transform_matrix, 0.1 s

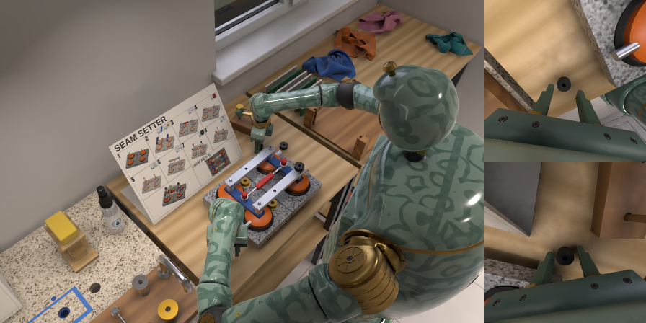R 530 -302 19, 1 0 -100, 26 -97 0, 44. L 396 155 61, 0 -1 -100, -86 -50 1, 43. Base. Camera 114 613 1123, 30 -57 -77, -87 -49 2
right matrix: 0.966 0.258 0.010 0.530 0.258 -0.966 -0.002 -0.302 0.009 0.005 -1.000 0.019; gripper: 0.044
left matrix: 0.504 -0.864 -0.005 0.396 -0.864 -0.504 -0.006 0.155 0.003 0.007 -1.000 0.061; gripper: 0.043
base: 0.000 0.000 0.000

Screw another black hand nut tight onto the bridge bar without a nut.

stay
